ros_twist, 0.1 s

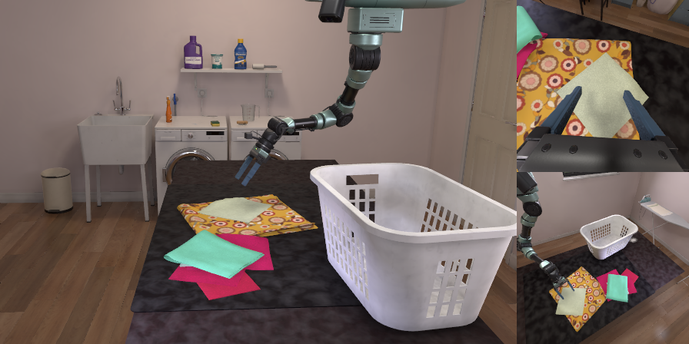R 497 -24 1083, 56 13 -82, 23 -97 0, 80. Camera 592 1817 1629, -8 -96 -27, -100 8 2

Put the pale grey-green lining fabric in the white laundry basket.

twist: {linear: {x: 0.011, y: -0.004, z: -0.050}, angular: {x: 0.00, y: 0.00, z: 0.00}}
gripper: {position: 0.080}
